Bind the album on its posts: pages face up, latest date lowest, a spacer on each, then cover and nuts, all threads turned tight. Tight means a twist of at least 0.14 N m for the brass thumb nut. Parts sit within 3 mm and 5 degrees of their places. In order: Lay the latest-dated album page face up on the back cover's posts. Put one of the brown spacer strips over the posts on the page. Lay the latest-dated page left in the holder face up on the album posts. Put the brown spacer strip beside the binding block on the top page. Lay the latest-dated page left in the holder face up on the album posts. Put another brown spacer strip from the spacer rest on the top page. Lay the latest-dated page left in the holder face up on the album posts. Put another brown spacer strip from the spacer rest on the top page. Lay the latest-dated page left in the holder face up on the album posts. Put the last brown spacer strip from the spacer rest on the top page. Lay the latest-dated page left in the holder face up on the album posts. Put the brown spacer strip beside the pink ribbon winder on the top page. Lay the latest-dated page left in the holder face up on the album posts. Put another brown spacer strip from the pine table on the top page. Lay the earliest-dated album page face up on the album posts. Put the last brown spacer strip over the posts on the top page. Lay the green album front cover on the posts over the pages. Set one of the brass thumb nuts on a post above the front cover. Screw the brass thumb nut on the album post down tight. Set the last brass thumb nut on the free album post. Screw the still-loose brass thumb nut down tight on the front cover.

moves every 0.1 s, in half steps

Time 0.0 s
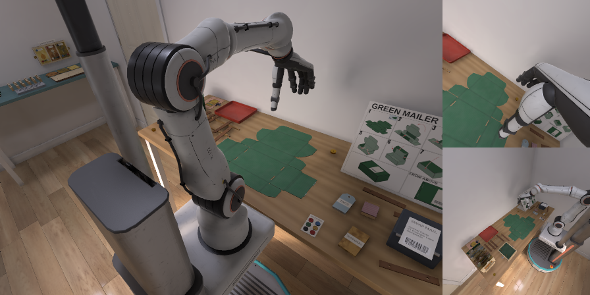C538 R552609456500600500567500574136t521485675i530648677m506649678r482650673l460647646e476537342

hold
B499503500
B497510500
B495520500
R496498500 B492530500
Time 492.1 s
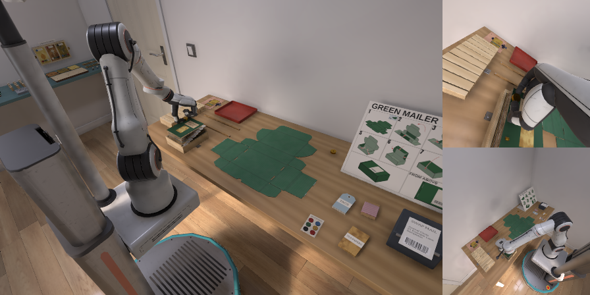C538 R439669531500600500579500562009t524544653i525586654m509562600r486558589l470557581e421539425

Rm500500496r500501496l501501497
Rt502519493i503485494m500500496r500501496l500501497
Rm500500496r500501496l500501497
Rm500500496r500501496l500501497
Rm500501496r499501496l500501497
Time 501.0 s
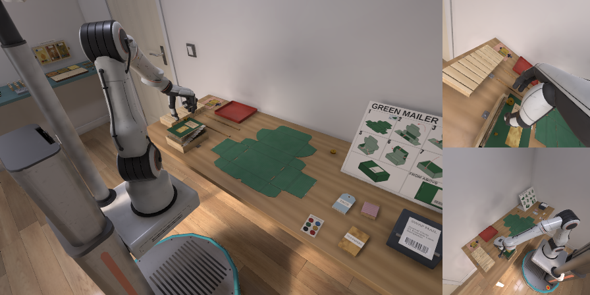C538 R437657531500600500567500574074t521519677i533613678m509615678r486557594l470555584e422537415

Rt500509500i500488500m500488500
Rt500509500i500489500m500488500
Rt500509500i500495500m500495500
Rt500503500i500497500m500495500
Rt500505499i500496499m500496499r500500499l500500499
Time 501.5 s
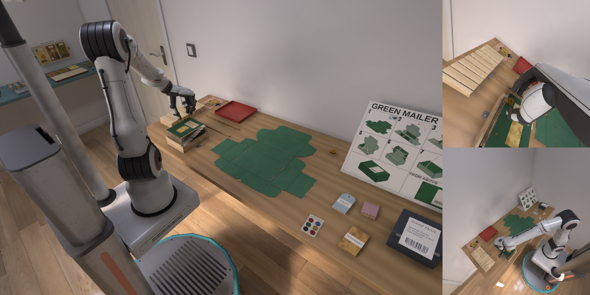C538 R437657531500600500567500574047t521532677i533599678m509600678r486557594l470555584e422537415

Rt500501500i500499500m500498500r499500500l500500501
Rt500504500i500499500m500498500l501500500
Rt501513497i499495499m500494498r500500497l500501497
Rt500502500i500499500m500499500r501500500l501500500
Rt500497501i500502501m500502501r500500501l500500501
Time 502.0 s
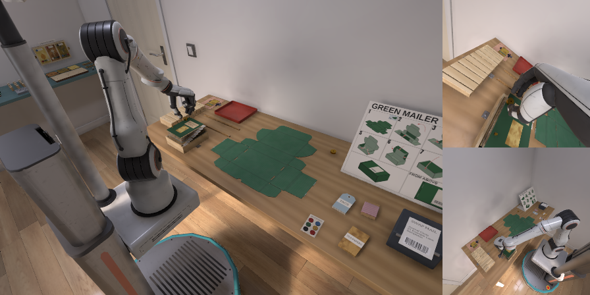C538 R437657531500600500567500574031t522541675i533594677m509594676r486557592l470556583e422537415

Ri501504501
R502506498
R502516498m500501500
R502524496
R503524496500500502500
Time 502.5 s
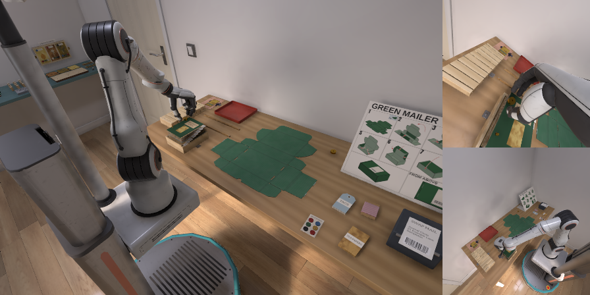C538 R437660531500600500567500574042t522534677i534598678m509598678r486557594l470556585e422537417

R503518496
R502508498500500500500
hold
hold
R502504498
R502508498t500501500
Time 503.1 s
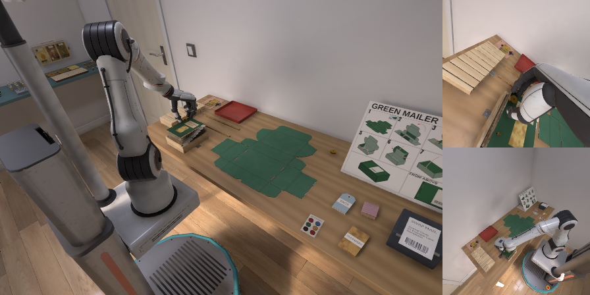C538 R438662531500600500567500574043t521534677i534598678m509598678r486557594l470556585e422538418

R502498498
R502498498
hold
hold
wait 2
Rt499500500
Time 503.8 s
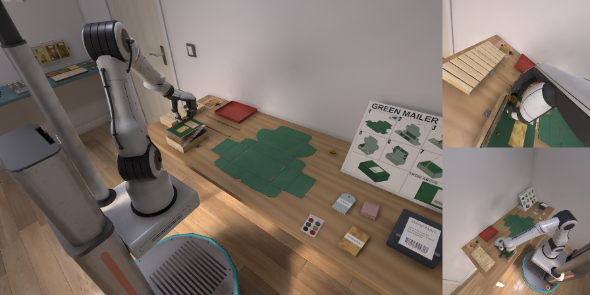C538 R438662531500600500567500574042t522535677i534598678m509598678r486557594l470556585e422538418

R502498498t500503500i500497500m500497500
Rt500506500i500495500m500495500
Ri500495500m500495500
Rt500505500i500495500m500495500
Rt500505500i500495500m500495500
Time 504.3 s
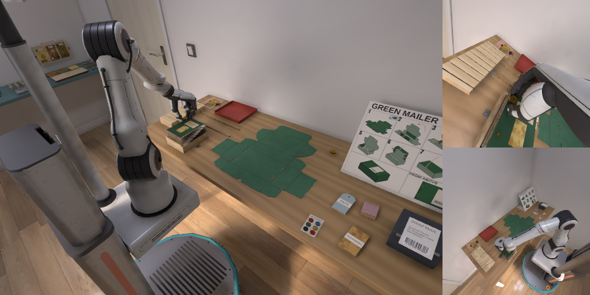C538 R438662531500600500567500574030t522541677i534592678m509592678r486557594l470556585e422538418

Rt500505500i500495500m500495500
Rt500505500i500495500m500495500
Rt500505500i500495500m500495500
Rt500506500i500495500m500495500
Rt500506500i500499500m500495500
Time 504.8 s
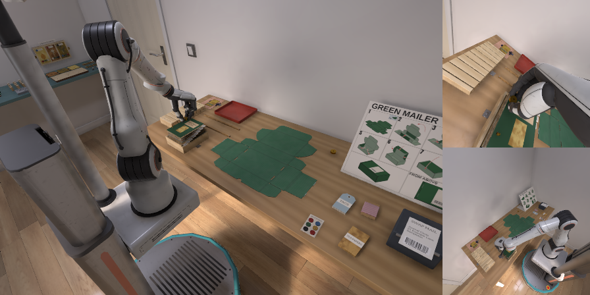C538 R438662531500600500567500574017t522547678i534586679m509584678r486557594l470556585e422538418

Rt500501499m500495499
Rt500504498i499497499m500499499
Rt501516495i498490497m500495497r500500498l501500498
Rt502527491i498486495m499490495r500500496l501500496
Rt503531490i497484495m499488495r500500496
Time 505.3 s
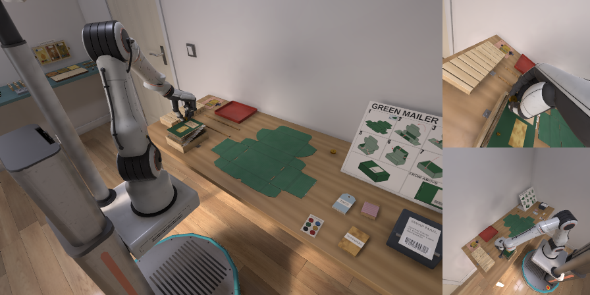C538 R438662531500600500567500574013t521549677i534584678m509582677r486557591l470556582e422538418

Rt503531489m499487494r500500496l501501496
Rt504533487i496483494m499486493r500500496l501501496
Rr500501496
Rr500501496l500501497
Rm500486494r500501496l500501497
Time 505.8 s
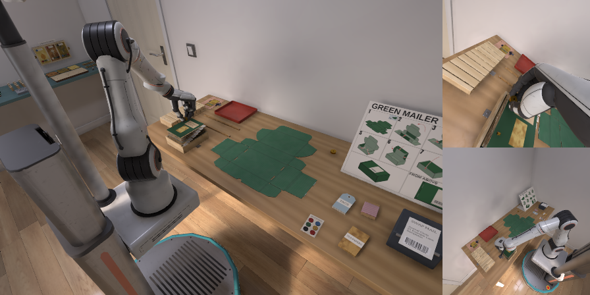C538 R438662531500600500567500574012t521550677i534584678m508582677r486558585l470557577e422537418

hold
Rr500501496l500501497
hold
R502498500
R502498500500502500500r499502499l500501499
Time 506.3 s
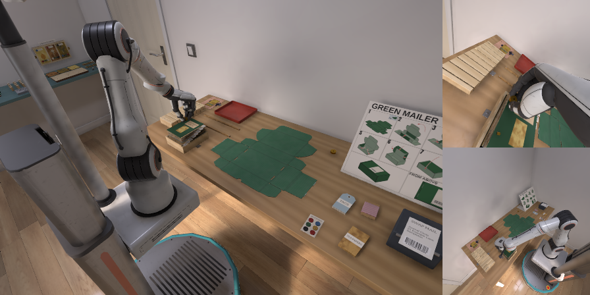C538 R438662531500600500567500574012t521550677i534584678m508582677r486559581l469559573e422537418

R502498500500506500500
R502498500500512500500
R502498500500516500500
R502498500500518500500
R502498500500518500500
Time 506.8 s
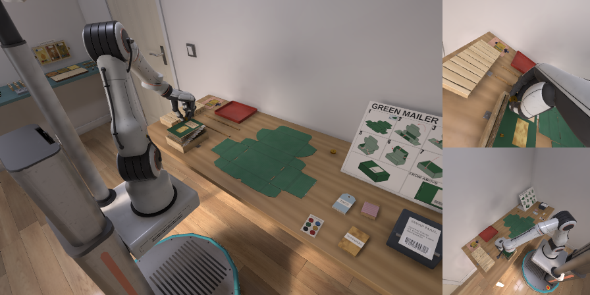C538 R438662531500600500575500566013t519549676i534584678m509582678r486560580l469559573e422538420

R502498500500520500500
R502498500500520500500
R502498500500520500500t509533488m499485493r500501499
R502498500500520500500
R502498500500518500500
